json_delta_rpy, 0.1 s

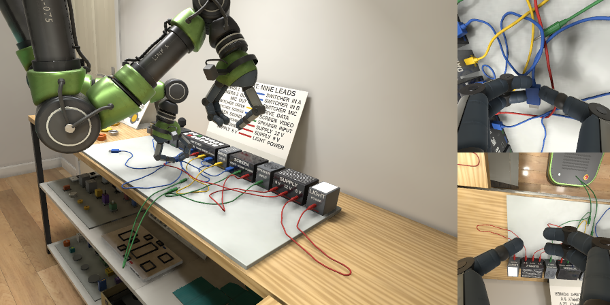R 372 -372 276, -1 1 -100, -19 98 1, 25, tips 0 -22 130, 12 20 131, -12 21 131. L 507 -9 54, 32 -15 -94, -89 30 -35, 10, tips 0 14 127, 12 -10 130, -12 -14 132. Base. Camera -99 -831 447, 68 66 -33, 71 -70 7

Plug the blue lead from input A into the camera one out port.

{"left": {"position": {"x": 0.3, "y": 14.9, "z": 0.8}, "rotation": {"roll": 0.1, "pitch": -0.7, "yaw": 0.0}, "grip": 0.00}}
